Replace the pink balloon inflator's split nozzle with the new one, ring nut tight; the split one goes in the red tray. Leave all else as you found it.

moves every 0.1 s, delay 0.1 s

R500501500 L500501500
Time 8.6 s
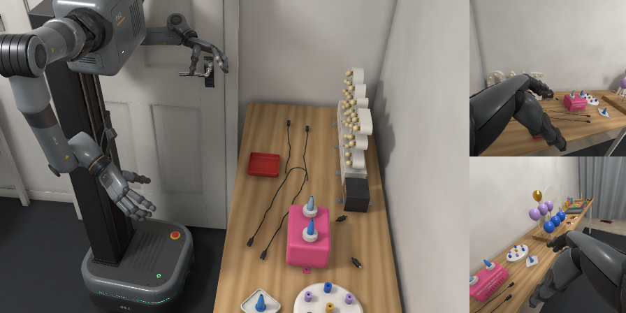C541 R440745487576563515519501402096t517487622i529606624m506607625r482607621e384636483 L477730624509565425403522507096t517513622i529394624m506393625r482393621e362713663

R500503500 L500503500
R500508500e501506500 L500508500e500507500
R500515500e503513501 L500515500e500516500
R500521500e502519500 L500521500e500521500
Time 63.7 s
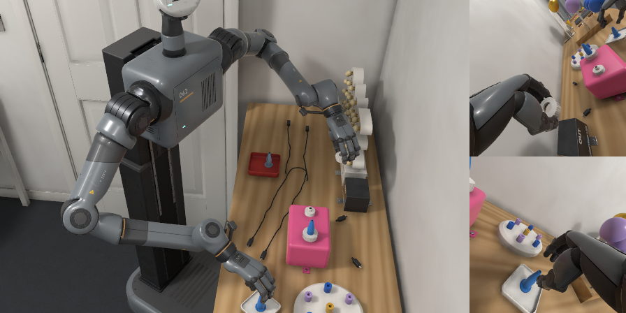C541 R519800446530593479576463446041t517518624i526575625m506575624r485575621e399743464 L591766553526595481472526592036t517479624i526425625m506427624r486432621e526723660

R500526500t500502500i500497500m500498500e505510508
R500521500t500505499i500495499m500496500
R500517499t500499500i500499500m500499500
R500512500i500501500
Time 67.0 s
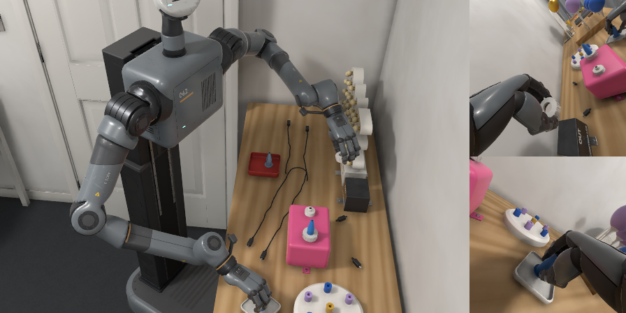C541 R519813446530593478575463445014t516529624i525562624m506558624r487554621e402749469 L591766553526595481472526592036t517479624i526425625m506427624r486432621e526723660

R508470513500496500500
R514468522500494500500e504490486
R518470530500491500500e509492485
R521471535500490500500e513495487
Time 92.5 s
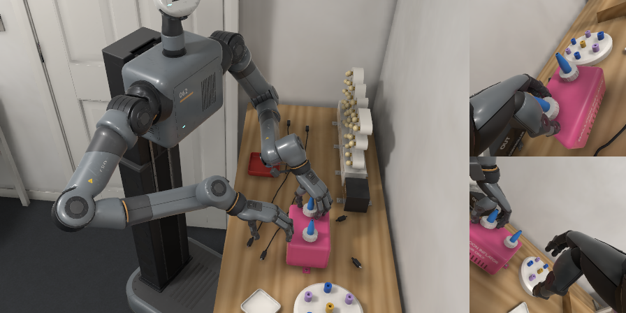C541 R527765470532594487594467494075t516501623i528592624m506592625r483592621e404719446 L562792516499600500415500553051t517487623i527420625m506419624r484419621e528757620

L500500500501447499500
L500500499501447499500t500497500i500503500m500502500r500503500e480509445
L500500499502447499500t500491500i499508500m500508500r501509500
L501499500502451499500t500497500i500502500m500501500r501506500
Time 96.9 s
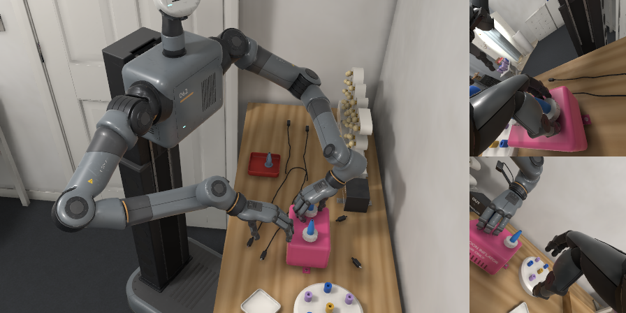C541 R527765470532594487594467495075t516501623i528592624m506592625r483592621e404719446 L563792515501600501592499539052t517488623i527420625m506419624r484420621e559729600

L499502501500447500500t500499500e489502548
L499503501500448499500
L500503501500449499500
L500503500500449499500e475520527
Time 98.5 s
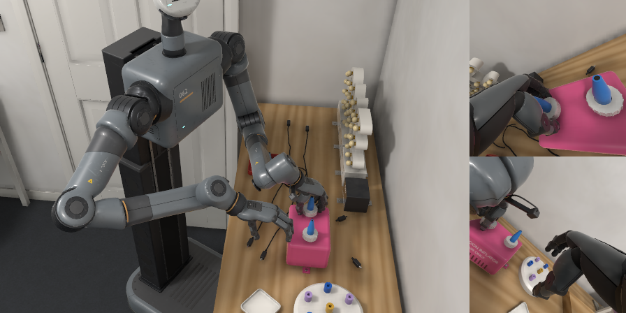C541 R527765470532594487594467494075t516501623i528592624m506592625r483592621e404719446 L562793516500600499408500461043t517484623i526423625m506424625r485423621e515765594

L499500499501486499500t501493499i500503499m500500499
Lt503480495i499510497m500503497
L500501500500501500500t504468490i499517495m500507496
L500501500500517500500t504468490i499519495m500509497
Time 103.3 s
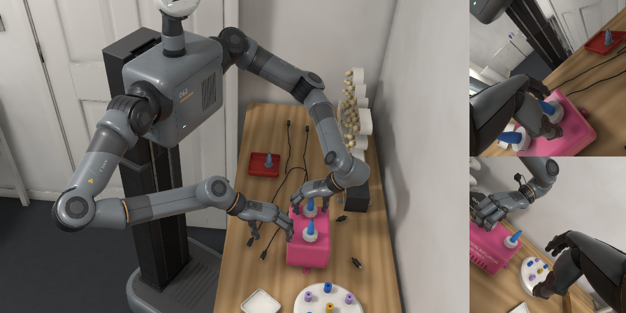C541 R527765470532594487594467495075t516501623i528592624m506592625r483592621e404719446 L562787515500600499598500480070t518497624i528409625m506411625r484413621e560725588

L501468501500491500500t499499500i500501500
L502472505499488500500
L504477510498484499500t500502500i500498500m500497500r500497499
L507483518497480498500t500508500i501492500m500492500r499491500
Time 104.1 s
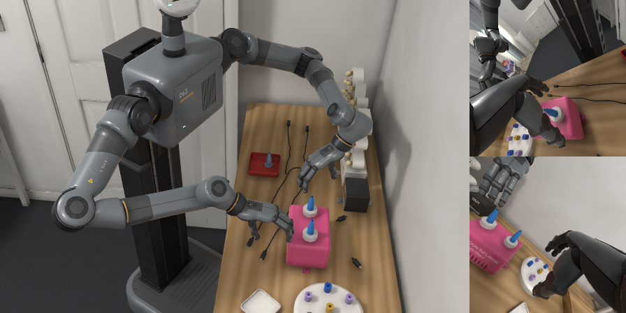C541 R527765470532594487594467495075t516501623i528592624m506592625r483592621e404719446 L568767527506599491594497535096t517511623i529395624m506396625r482395621e562718616

L511492527494472497500
L511492527493472497500
R500501500 L512492528493472497500
L512492528494472498500
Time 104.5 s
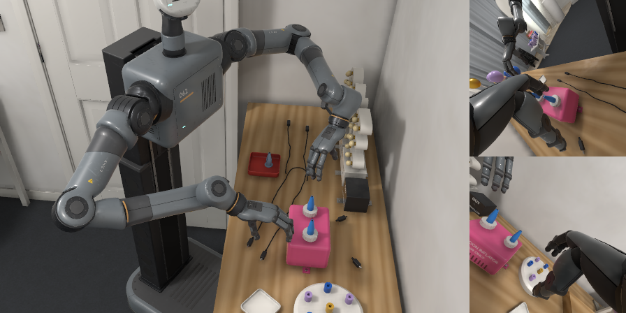C541 R527765469532594487594467495075t516501623i528592624m506592625r483592621e404719446 L573763539516598486570499571096t517513622i529396624m506393625r482393621e554709640

L511492526494474498500
L508494519495480498500
L505497512497487498500
L503499505499493499500
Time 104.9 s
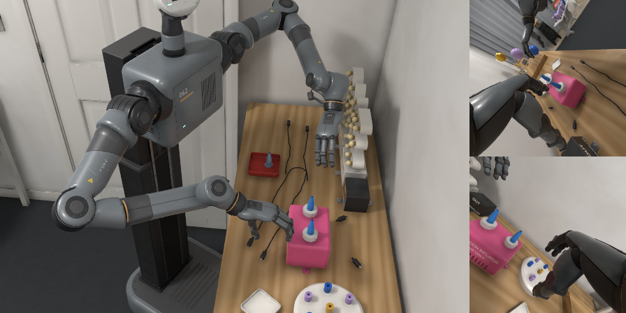C541 R527765470532594487594467495075t516501623i528592624m506592625r483592621e404719446 L577759549524596485542504591096t517513622i529396624m506393625r482393621e544691654

hold
L501501500
hold
hold
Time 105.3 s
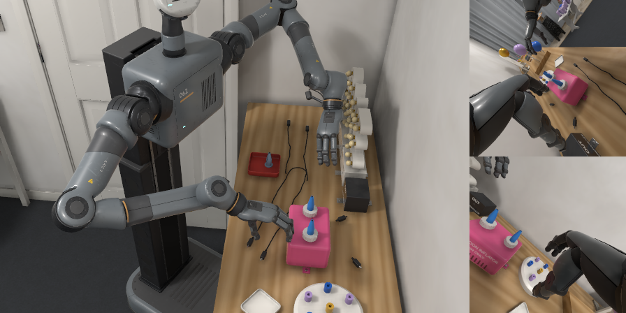C541 R527765469532594487594467494075t516501623i528592624m506592625r483592621e404719446 L578759549525596485538504592096t517513622i529396624m506393625r482393621e542687655

hold
hold
hold
hold
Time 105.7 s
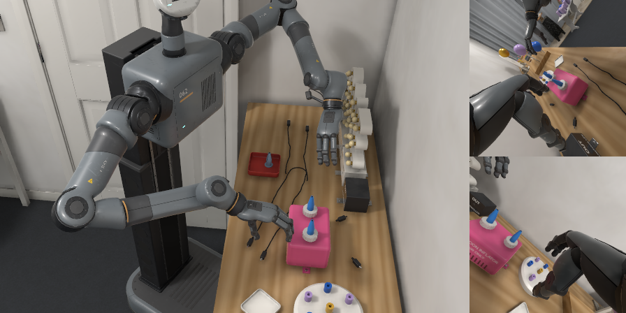C541 R527765469532594487594467494075t516501623i528592624m506592625r483592621e404719446 L578759549525596485538504592096t517513622i529396624m506393625r482393621e542687655

hold
hold
hold
hold
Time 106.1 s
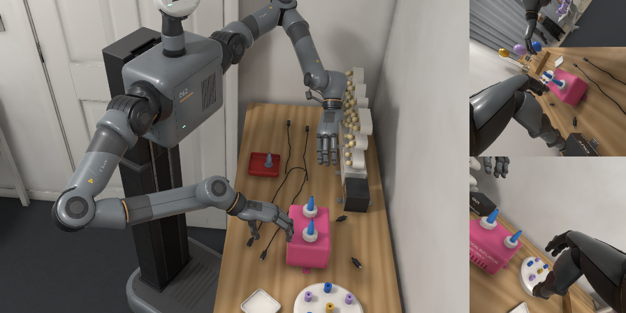C541 R527765470532594487594467494075t516501623i528592624m506592625r483592621e404719446 L578759549525596485538504592096t517513622i529396624m506393625r482393621e542687655

hold
hold
hold
hold
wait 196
done
